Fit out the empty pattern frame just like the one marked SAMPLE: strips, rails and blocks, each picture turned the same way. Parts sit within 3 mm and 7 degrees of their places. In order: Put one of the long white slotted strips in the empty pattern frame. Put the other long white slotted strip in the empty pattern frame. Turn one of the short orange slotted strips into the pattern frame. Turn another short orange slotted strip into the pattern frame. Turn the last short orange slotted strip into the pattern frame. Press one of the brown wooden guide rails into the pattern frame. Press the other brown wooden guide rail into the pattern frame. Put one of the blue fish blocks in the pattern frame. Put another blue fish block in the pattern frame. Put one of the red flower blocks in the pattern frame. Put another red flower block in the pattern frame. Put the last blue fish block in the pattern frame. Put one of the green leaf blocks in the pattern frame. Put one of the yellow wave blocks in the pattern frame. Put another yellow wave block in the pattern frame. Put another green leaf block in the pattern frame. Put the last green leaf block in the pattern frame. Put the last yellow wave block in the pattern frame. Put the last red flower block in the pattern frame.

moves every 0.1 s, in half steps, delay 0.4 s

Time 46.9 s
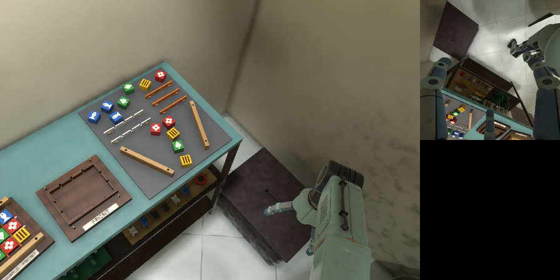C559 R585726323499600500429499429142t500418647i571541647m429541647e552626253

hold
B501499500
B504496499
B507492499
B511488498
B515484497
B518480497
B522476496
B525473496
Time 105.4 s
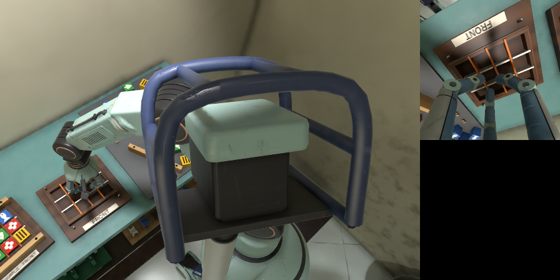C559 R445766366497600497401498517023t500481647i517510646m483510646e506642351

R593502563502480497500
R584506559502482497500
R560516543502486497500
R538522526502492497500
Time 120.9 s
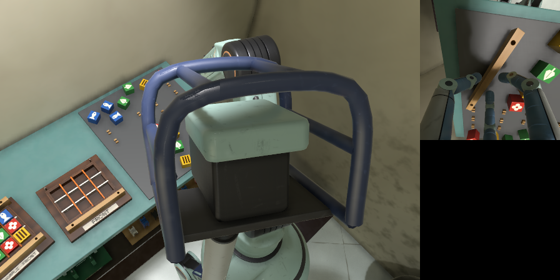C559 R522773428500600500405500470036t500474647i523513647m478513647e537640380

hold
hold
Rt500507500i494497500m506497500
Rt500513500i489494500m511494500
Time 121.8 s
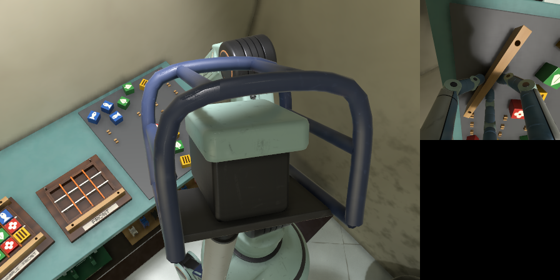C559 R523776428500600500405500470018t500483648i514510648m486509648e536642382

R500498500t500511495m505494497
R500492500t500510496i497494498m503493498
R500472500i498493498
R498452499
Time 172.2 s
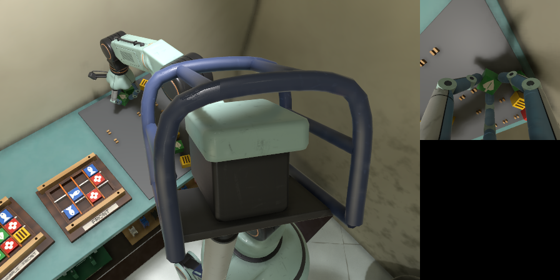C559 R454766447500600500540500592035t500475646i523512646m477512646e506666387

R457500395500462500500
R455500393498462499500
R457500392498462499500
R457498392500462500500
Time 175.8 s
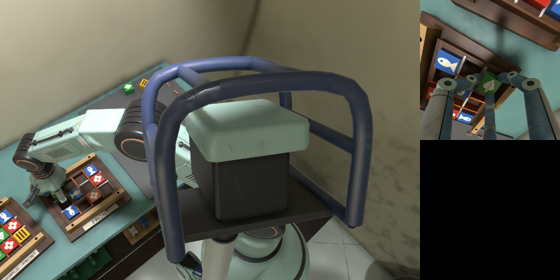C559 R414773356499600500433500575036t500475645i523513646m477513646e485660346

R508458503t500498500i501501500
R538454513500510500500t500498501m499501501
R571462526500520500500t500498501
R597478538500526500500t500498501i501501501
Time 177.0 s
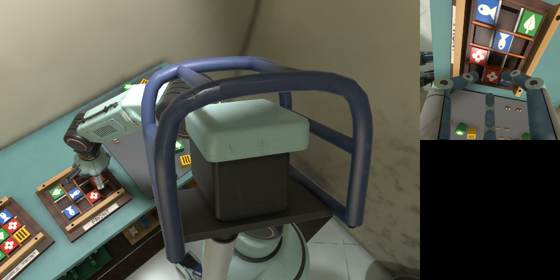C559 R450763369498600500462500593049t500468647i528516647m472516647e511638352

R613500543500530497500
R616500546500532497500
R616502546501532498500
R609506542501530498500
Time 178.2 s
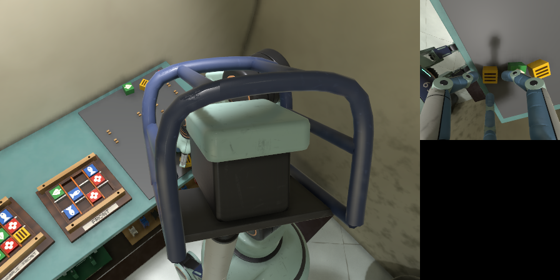C559 R513769391500600500521500598049t500468647i528516647m472516647e536629359

R497522498
R497526498
R498524499
R500520500
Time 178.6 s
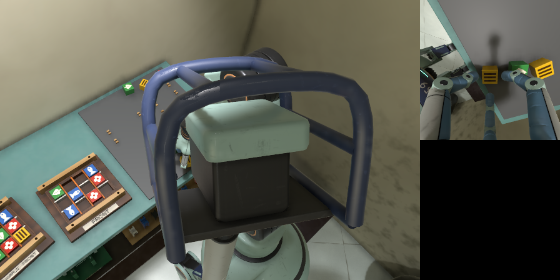C559 R513770391500600501521500598049t500468647i528516647m472516647e535630359

R500514500
hold
hold
hold
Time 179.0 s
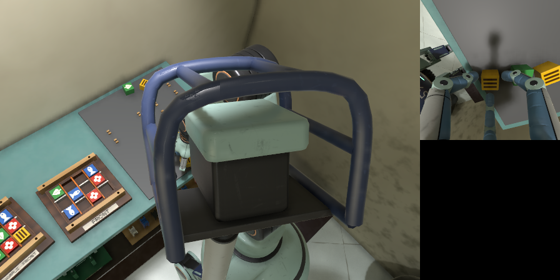C559 R513776391500600500521500598049t500468647i528516647m472516647e532633364

Rt500505500i495497500m505497500
hold
Rt500505500i495497500m505497500
Rt500505500i494497500m505497500
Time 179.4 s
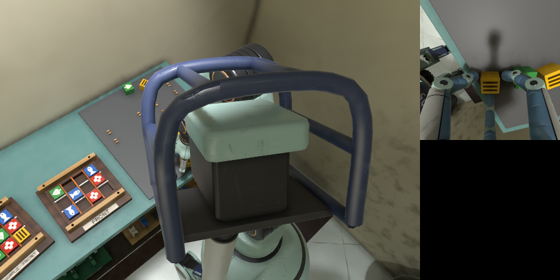C559 R513777390500600500521500598049t500468647i528516647m472516647e531633364

Rt500502499i496498498m503499499
Rt500505498i492495496m506497497
Rt500508496i489493494m510494495
Rt500509497i489493495m510494495
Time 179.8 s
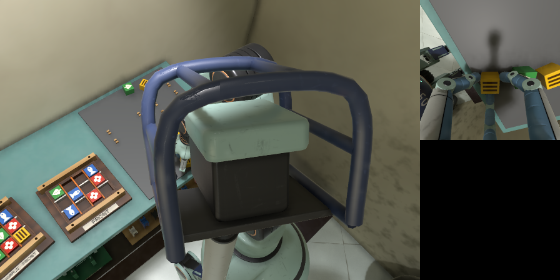C559 R513777390500600501521500598037t500473647i524514648m478513647e531633364

R500498500
R500496500
R500484500t500505498i493495497m506498498
R500466500
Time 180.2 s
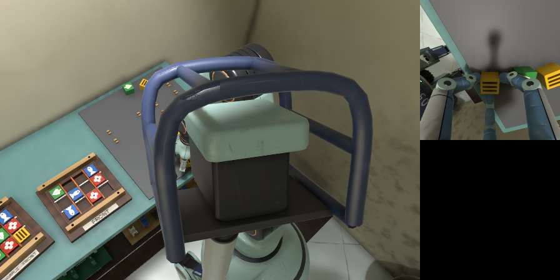C559 R513777390500600500521500598035t500474646i522513646m479512646e531633364

R498448499
R494434498498502499500t500506498i493495497
R470438490498512499500
R435458483500526500500t500507498i491494497m507496498
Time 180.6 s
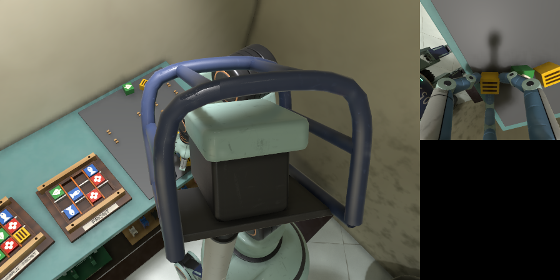C559 R513771391500600501521499598036t500473646i523513646m479512646e534631361

R407480477499536502500t500508497i490493496m508495497
R393494472499542502500t500509497m509495496
R390498469499544502500
R389500468499544502500
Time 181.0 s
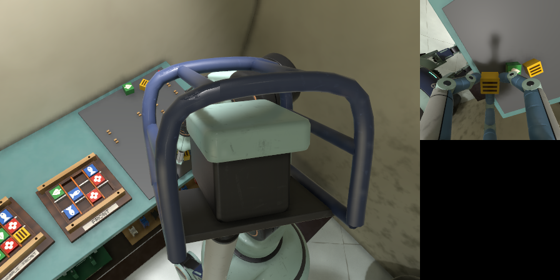C559 R503760388500600501534499594036t500474646i523513646m479512646e538627352

R389502468499544502500t500508497i490492496
R386502468499546502500
R387502470499546502500
R390502469499544502500
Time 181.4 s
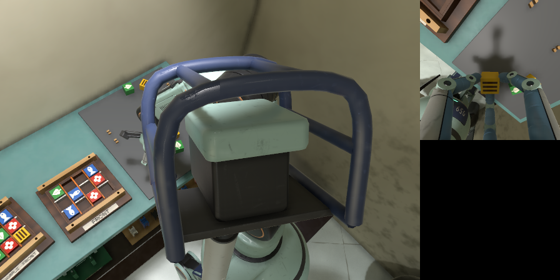C559 R483759383501600501559499581035t500474646i523513646m479512646e528630353

R390502469500544503500i489493495m507495497
R392500471500544503500
R396506471498542503500
R405514473498538503500
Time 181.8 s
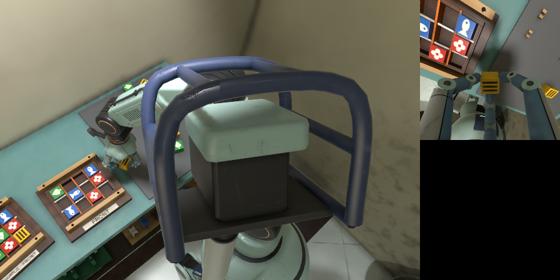C559 R458760377501600500583499556035t500474646i523513647m480512646e514636353

R430526480500528503500
R460538490502516501500
R485534496499506502500
R497516500499502502500t500507498i492493497m506496498
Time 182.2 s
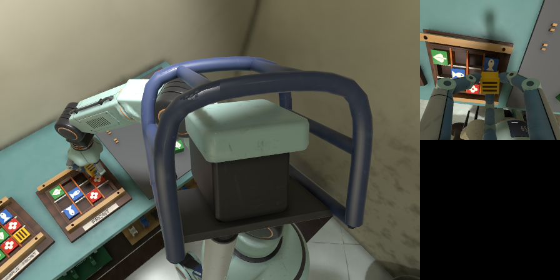C559 R435761371501600500596499528035t500474646i523513646m479512646e501645352

Rt500506498i494494498m504497499
Ri494494497
hold
R498504499502500501500i493494497m505497498
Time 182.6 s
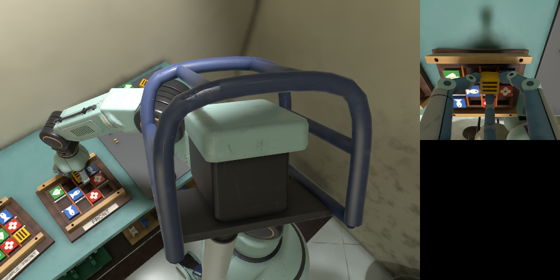C559 R430767370500600500598500521035t500474646i523513646m479512646e495651352

R498508496503500502500
R498510496
R500510500t500507498m506496498
R500510500i493493497
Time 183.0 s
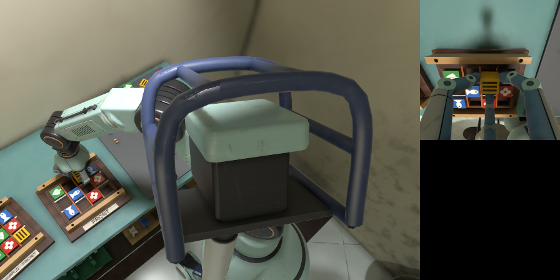C559 R430767370500600500598500521036t500473646i523513646m479512646e495650352

R500510500t500507497
R500508500
R500506500
R500504500
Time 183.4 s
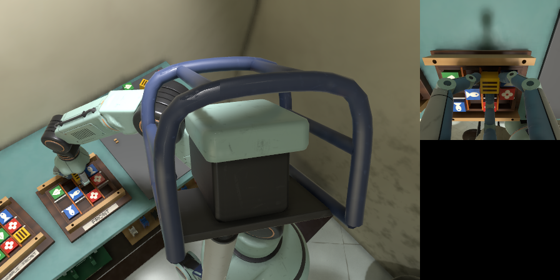C559 R430770369499600501598501521036t500473646i523512646m479512646e495651352

hold
Rt500509497i491493496m507495497
Ri490493496
hold
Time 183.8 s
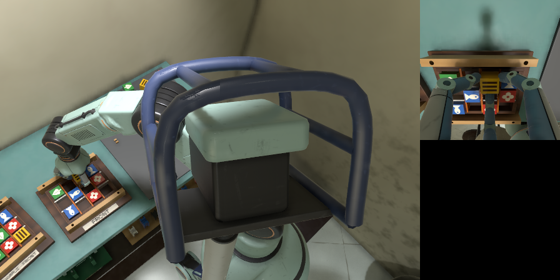C559 R430771369499600501598501521036t500473646i523512646m479512646e494652352

Rt500508497i492494497m506496497
Rt500503499i497498499m502499499
R500500500t500499500i501500500m499501500
Rt500497500i503501500m497502500
Rt500496500i504502500m496502500
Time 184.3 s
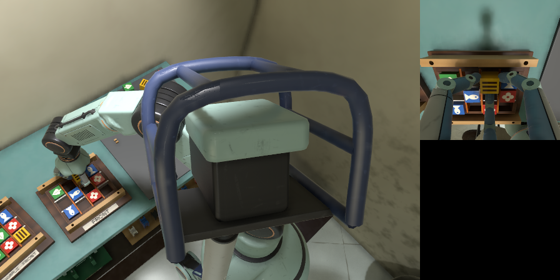C559 R430771369499600502598501521035t500473646i523512646m479511646e494652352

hold
R502496501t500499500
R505482504500498500500i502501500
R512466507500496500500i501501500m498502500
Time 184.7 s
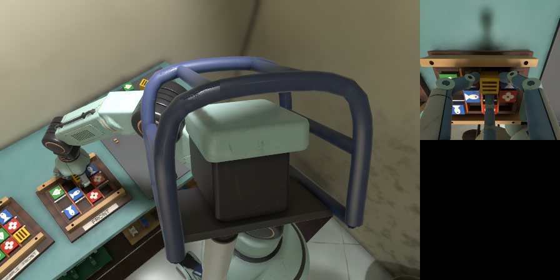C559 R430771369499600501598501521041t500470646i525513646m476513646e494652352

R536466525500492500500m498502500
R563474546500486500500t500499500i500501500
R584486559500480500500
R590494563501478498500
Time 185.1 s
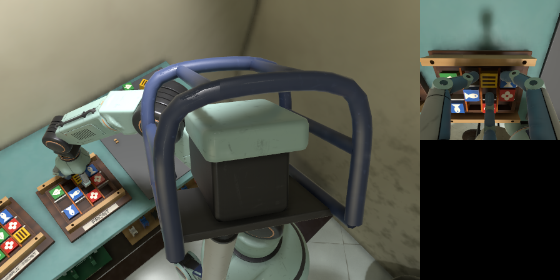C559 R430768370499600501598501522045t500469646i527515646m474514646e496649352

R593498566500478497500
R595500567500478497500
R596502568501478498500
R595500567501478498500
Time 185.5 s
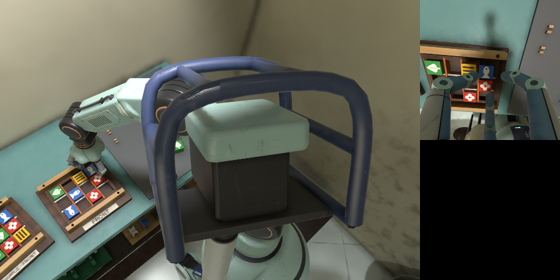C559 R445763380498600501594501533048t500468646i527516646m472516646e507642356

R594500564500478497500
R594500564500476497500
R592500565500478497500
R595500567501478498500
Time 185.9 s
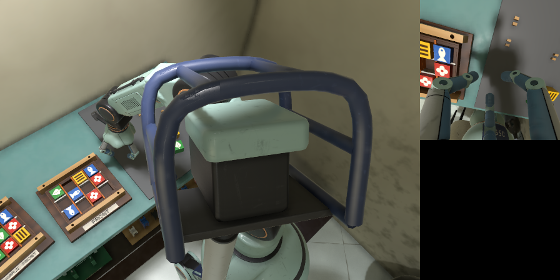C559 R468763395498600501587501550048t500468646i527516646m472516646e518637361

R587508561501480498500
R579516555501482498500
R552528537500486497500
R528534519
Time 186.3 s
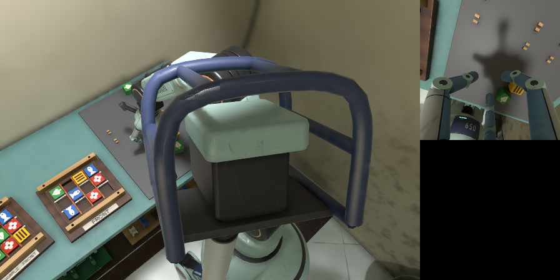C559 R487763407499600500578501562048t500468646i527516646m472516646e527635366

R510524507
hold
hold
R497512498501498498500t500497500i503502500m497502500
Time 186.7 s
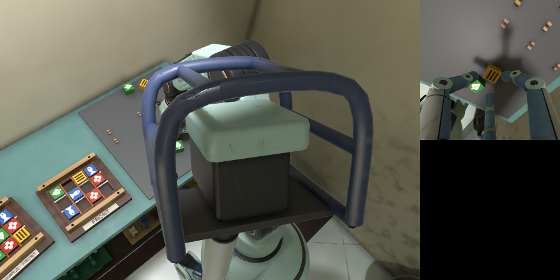C559 R502769417499600499570501571048t500468646i527516646m472516646e529638372

R494522498
R494528498
R498526499
R501520498
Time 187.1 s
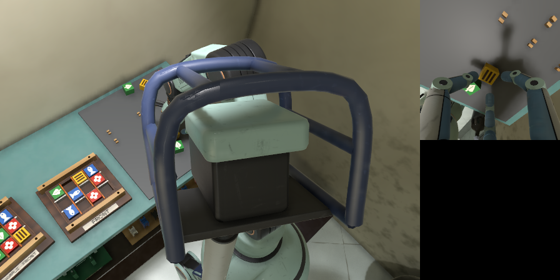C559 R502770417500600500570500571048t500468646i527516646m472516646e529639373

R500512500
hold
R500502500
hold
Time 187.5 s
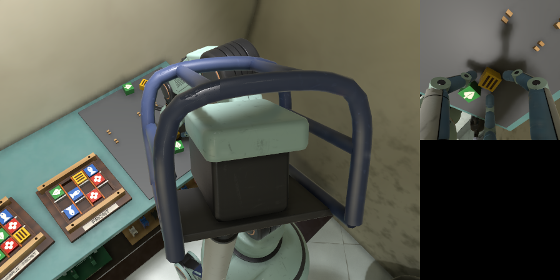C559 R501776417501600500570500572054t500465646i530517646m470517646e526641376

hold
Rt500505500i496497500m505497500
Rt500511500i490494500m510494500
Rt500511500m510494500
Rt500502499i497499499m503498499
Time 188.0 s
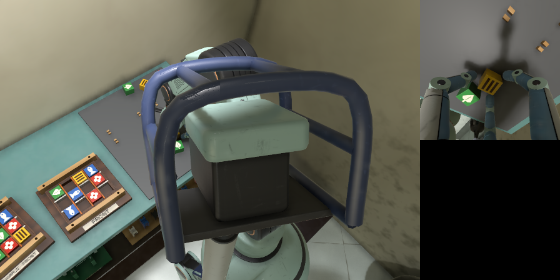C559 R501777417500600500570500572054t500465646i530517646m470517646e526642376

Rt500503498i494497497m506497497
Rt500506497i490495495m510495495
Ri490495496m510495496
R500498500
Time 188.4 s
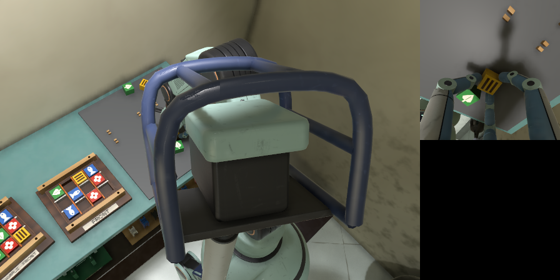C559 R501777417500600500570500572038t500474646i524513646m476513646e526642376

R500492500
R500474500
R498454499m510496497
R493440492
R481436483
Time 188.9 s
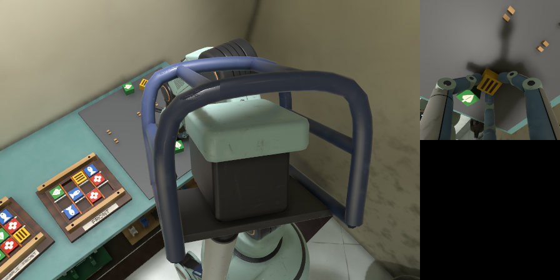C559 R501776417500600500570500572035t500475645i523512645m477512645e526641376

R456454462500502500500
R430476440
R417490427499502502500
R415498423499502502500
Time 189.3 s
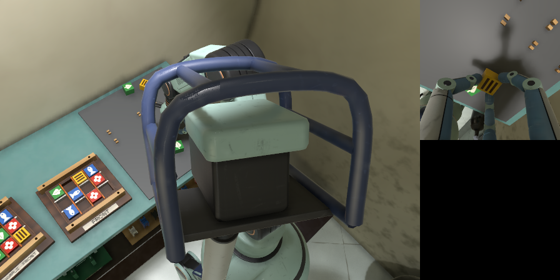C559 R500766416500600500569500572035t500475645i523512645m477512646e530635368

R412500421
R412500421499502502500
R414500422499504502500
R412502421
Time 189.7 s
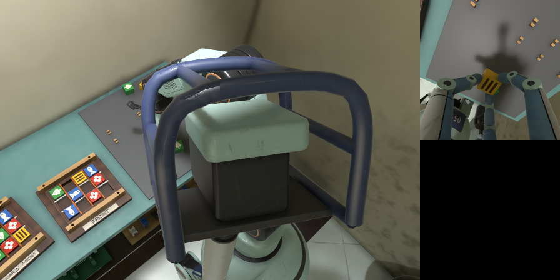C559 R485761403500600501571500571035t500475645i523512645m478512646e525634361

R411502422499502502500
R412500423499502502500
R414500422499502502500
R414500422499502502500i490497497m510496496
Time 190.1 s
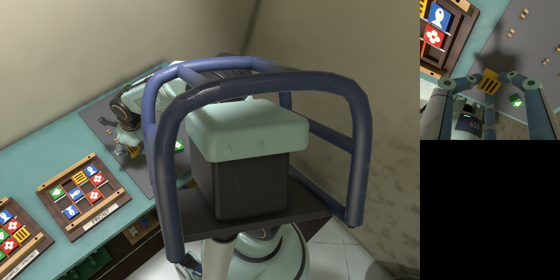C559 R463761384500600501572499569035t500475645i523512645m478512646e516636356

R414500422499502502500
R415502423499502502500
R420506427499502502500
R427512434499502502500
